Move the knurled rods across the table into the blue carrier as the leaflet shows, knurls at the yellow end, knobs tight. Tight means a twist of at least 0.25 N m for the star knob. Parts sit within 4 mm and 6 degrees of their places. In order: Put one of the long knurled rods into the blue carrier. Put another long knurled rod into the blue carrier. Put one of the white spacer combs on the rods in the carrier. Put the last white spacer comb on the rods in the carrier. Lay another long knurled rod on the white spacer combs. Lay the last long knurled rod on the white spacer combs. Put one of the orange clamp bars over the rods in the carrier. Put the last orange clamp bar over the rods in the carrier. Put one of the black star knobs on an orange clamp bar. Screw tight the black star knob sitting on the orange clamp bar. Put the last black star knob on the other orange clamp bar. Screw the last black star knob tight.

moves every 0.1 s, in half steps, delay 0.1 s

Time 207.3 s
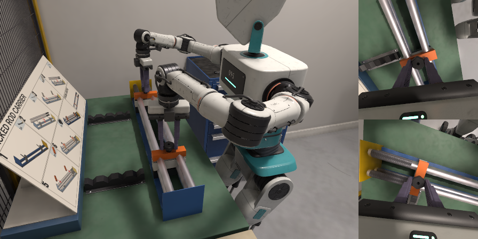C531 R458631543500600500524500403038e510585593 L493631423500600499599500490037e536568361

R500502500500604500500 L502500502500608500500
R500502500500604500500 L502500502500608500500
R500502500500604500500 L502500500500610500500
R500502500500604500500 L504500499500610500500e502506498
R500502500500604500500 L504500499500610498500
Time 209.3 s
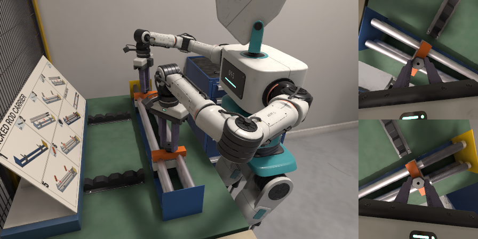C531 R458631543500600500537500593038e510583594 L493631423500600500424500565037e535577361

R500502500502568500500 L502500498500570500500e500502500
R500502500502568500500 L502500498500570500500
R500502500502568500500 L502500498500562500500
R500502500502568500500 L502500500500538500500
R500502500502562500500 L502500500500518500500
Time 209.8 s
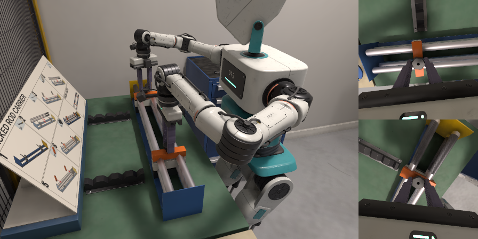C531 R458631543500600500585500553038e510584594 L493631423500600500469500595037e534579361

R500502500502538498500
hold
R500502500500504500500
hold
hold
R500502500500538500500e502494500 L504500499500542500500
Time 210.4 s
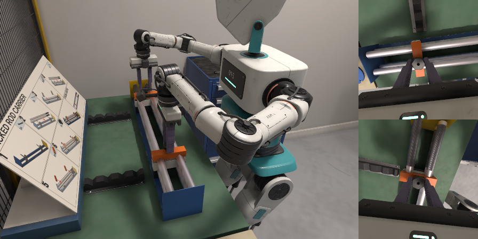C531 R458631543501600500594499533038e510584593 L493631423500600500471500596037e534579361

R500502500500576500500 L504500499500574500500
R500502500500584500500 L502500500498578500500
R500502502502582500500 L500500498498572500500
R500500500502570500500 L500500500500560500500
R500500498500554500500 L502500500500548500500
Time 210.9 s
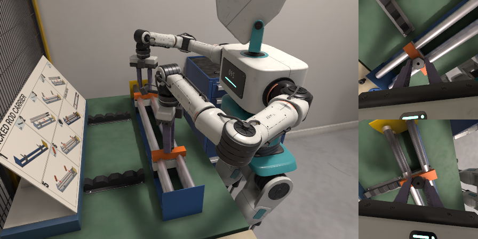C531 R458631543500600501596500472038e510583594 L493631423500600500526500597038e534580361

R500500498498532500500 L502500500500532500500
L500500500
hold
hold
R500500502500506498519 L500500500500504500518
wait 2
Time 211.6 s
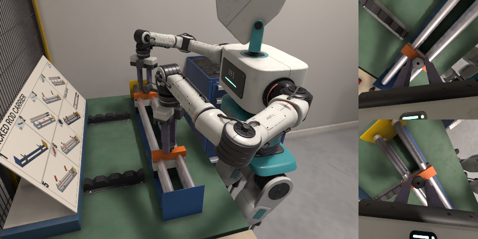C531 R458631543500600500590500456038e510583594 L494631423500600500541500591037e534580361

hold
R500500498500502500500
hold
R500492498500496500500 L500492500500498500500e502486500
R500480500500486502500e500490498 L502478500500490500500e502482500
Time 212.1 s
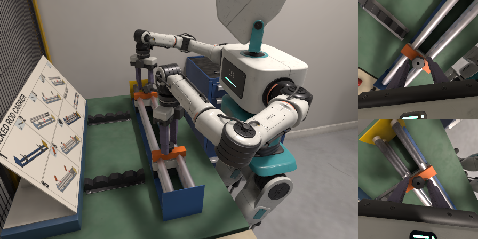C531 R458631543500600500589500455057e510583594 L493631423500600500542500591055e534580361

R500462500500478502500 L502456498500484500500e502470502
R500444500500472500500 L502434500500482500500e503448506
R504436499500468500500 L509422505500480500500e509432507
R509436503500468500500e499466494 L522422509500478500500e515430506
R517438505500466500500e509456503 L538432512500478500500e523436502
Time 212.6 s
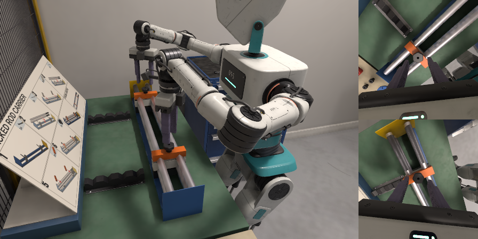C531 R459620543500600500597500475057e509579592 L494618423500600500529500596055e535569362

R530446509500466500500e518462509 L555450513500480500500e528442499
R540458511500468500500e525470516 L555468515500484498500e524462496
R547468514500470500500e532478521 L543482513500488498500e514478498
R545478515500474498500 L526492508500492500500
R537486512500482498500
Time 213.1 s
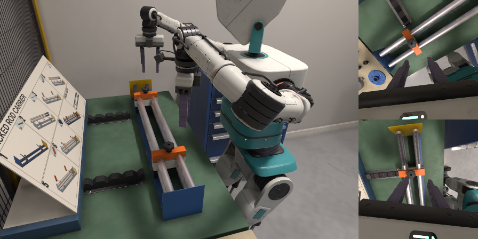C531 R467606545499600500600501506057e514570596 L507605426499600500512500599055e541556362

R521492507500490500500
R509498503 L500500500
R502500500
hold
hold
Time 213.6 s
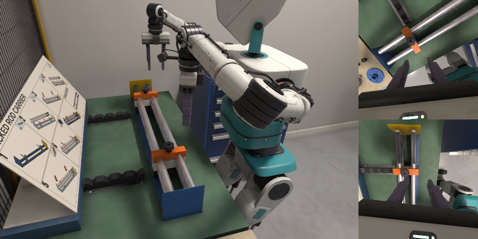C531 R473604547499600500599501515057e517571598 L508605427499600500511500599055e542555362

hold
hold
hold
hold
hold
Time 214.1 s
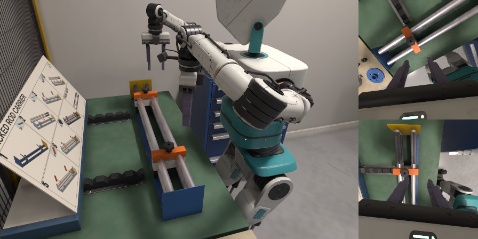C531 R473604547499600500599501515057e517571598 L508605427499600500511500599055e542555362

hold
hold
hold
hold
hold
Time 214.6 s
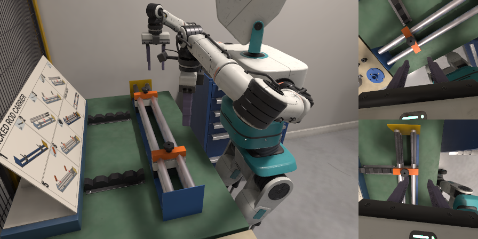C531 R473604547499600500599501515057e517571598 L508605427499600500511500599055e542555362

done
